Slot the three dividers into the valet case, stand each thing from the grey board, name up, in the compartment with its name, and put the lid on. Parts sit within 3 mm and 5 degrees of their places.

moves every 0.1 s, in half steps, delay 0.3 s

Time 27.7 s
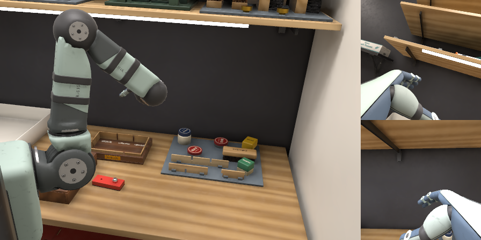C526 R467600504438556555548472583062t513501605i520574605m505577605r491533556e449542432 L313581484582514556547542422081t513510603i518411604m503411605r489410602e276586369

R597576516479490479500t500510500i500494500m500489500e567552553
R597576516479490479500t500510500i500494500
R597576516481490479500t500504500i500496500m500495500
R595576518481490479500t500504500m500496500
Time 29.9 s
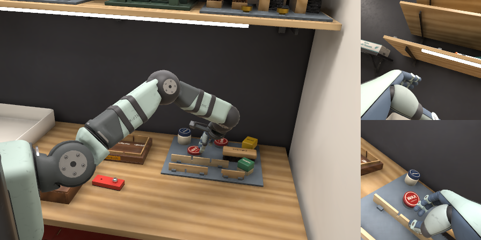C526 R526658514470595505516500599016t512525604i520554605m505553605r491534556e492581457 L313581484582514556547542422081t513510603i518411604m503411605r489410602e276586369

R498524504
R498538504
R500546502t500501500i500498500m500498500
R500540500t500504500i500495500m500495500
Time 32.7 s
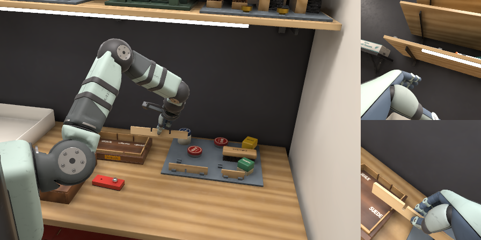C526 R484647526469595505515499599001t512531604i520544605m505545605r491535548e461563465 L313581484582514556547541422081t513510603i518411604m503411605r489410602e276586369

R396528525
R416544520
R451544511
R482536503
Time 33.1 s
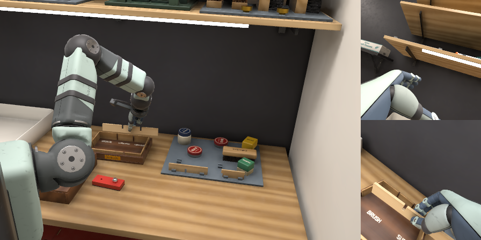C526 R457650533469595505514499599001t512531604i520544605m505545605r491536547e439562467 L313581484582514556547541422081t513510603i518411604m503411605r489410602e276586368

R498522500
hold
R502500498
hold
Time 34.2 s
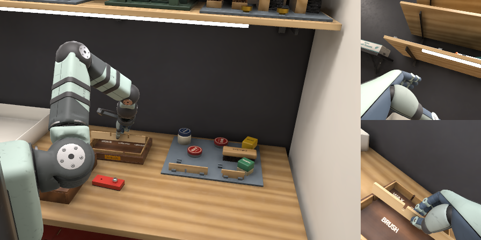C526 R447659536469595505514499599001t512531604i520544605m505545605r491536547e432568471 L313581484582514556547542422081t513510603i518411604m503411605r489410602e276586368

R500502498502502498500
R498506496504504496500
R496506496504506498500
R496506496504506498500
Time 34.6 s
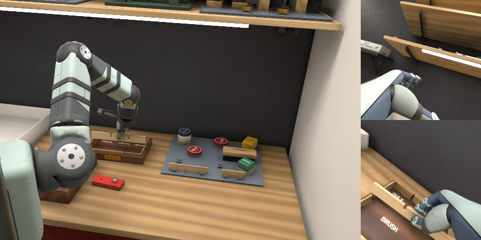C526 R448660536469595505514499599001t512531604i520544605m505545605r491536547e432568472 L313581484582514556547542422081t513510603i518411604m503411605r489410602e276586368

R500506496
R500508496
R502510498
R502512500
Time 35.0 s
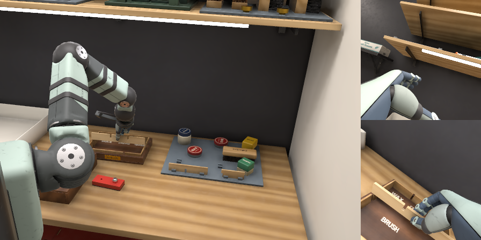C526 R447661536471595509518496598001t512531604i520544605m505545605r491536547e429568471 L313581484582514556547542422081t513510603i518411604m503411605r489410602e276586368

R500512500
R500510498
R504506496
R508502497
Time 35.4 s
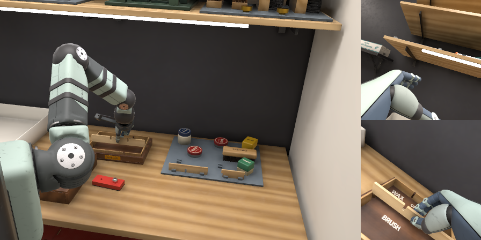C526 R447664535472595510518496598001t512531604i520544605m505545605r491536547e429569473 L313581484582514556547542422081t513510603i518411604m503411605r489410602e276586368

hold
R504500498
hold
hold
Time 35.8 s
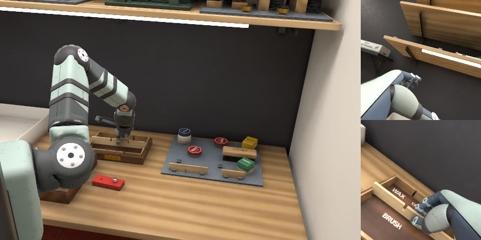C526 R448665535471595510518496598001t512531604i520544605m505545605r491536547e430570473 L313581484582514556547541422081t513510603i518411604m503411605r489410602e276586368

R502508498
R502516498
R502518498
R502518498
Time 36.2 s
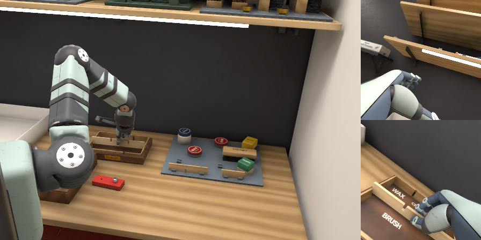C526 R448665535472595510518496598001t513531604i520544606m505545605r491536547e430571473 L313581484582514556547541422081t513510603i518411604m503411605r489410602e276586368

R502514498
R500510498
hold
hold
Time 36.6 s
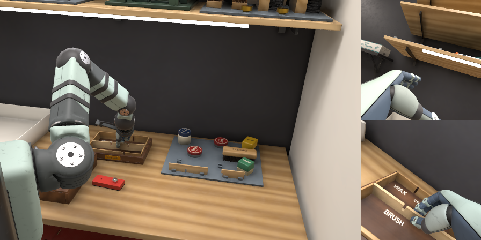C526 R448670535472595510518496598001t513531604i520544606m505545605r491536547e430573475 L313581484582514556547542422081t513510603i518411604m503411605r489410602e276586368

hold
Rt501507498i499496499m499496498
R502498498t500502499i500499499m500499499
Rt500499500i500501500m500501500
hold
Rt500499500i500501500m500501500
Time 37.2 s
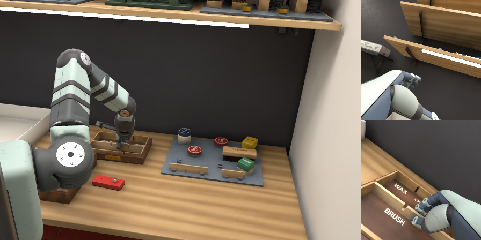C526 R448670535472595510518496598001t513531604i520545606m505545605r491536547e430574476 L313581484582514556547542422081t513510603i518411604m503411605r489410602e276586368

Rt500499500i500501500m500501500
Rt500497500i500503500m500503500
Rt500495500i500507500m500506500r500499502
Rr500499504
Rt500498500r500499504
Rr500499505
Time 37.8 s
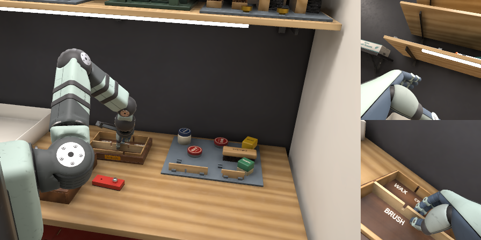C526 R448670535472595510518496598006t513529604i520547606m505547605r491536547e431574476 L313581484582514556547542422081t513510603i518411604m503411605r489410602e276586368

Rr500499504
R500494500r500499504
R500480500
R506462496504500496500
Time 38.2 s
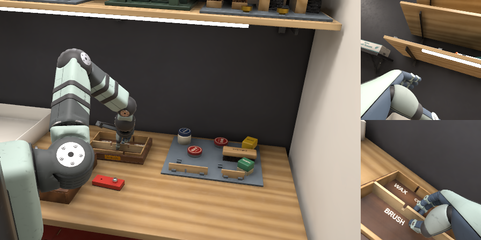C526 R448670535472595510518496598015t513525604i520553606m505553605r491535551e431574476 L313581484582514556547542422081t513510603i518411604m503411605r489410602e276586368

R521442489509502487500e472470472
R543436483514502477500m500501500
R574448475514502475500
R602468469514502475500
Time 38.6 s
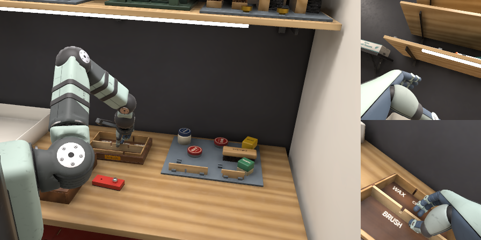C526 R448666535473596511518494598015t513525604i520553606m505553605r491534555e430571474 L313581484582514556547541422081t513510603i518411604m503411605r489410602e276586368

R616484468511502479500
R617496466511502481500
R615500460511502479500
R609500453507502478500
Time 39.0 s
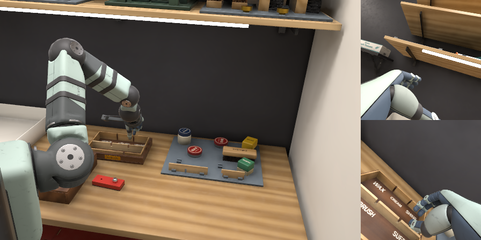C526 R464655531491597521518481597016t513525604i520553606m505554605r491534555e430565469 L312581484582513556547542422081t513510603i518411604m503411605r489410602e276586368

R606498447497502480500
R602500439485502481500e544510503
R599500432475502480500
R589506432471504482500
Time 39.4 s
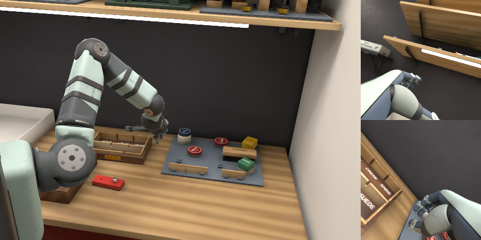C526 R489654522506596528516471595016t513525604i520553606m505554605r491534555e447565470 L313581484582514556547542422081t513510603i518411604m503411605r489410602e276586368

R572516439471504484500
R551526455473502486500
R528528476481502489500
R511524491488502493500
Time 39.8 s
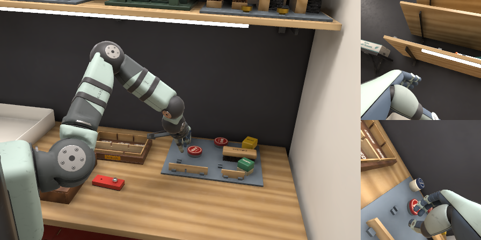C526 R511655508520597512514485598016t513525604i520553606m505554605r491534555e455566470 L313581484582514556547542422081t513510603i518411604m503411605r489410602e276586369

R502512498
hold
hold
hold
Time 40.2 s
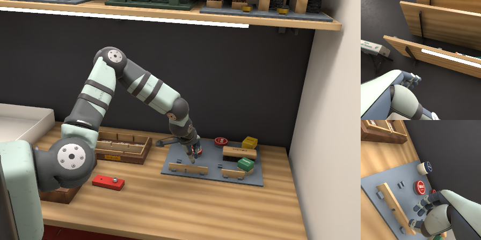C526 R518661501528596497515499599016t513525604i520553606m505554605r491534555e456571473 L313581484582514556547541422081t513510603i518411604m503411605r489410602e276586369

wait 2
R498498498
hold
R498498498
hold
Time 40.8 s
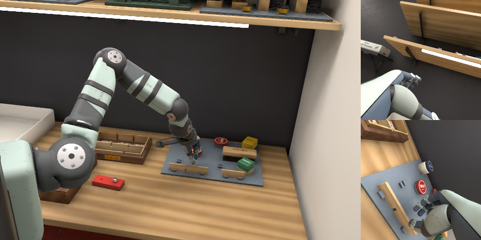C526 R518661501528596497515499599016t513525604i520553606m505554605r491534555e456571474 L313581484582514556547542422081t513510603i518411604m503411605r489410602e276586369

hold
R500508498
R500516498
R502526498
R502532498500500498500i500497500m500498500
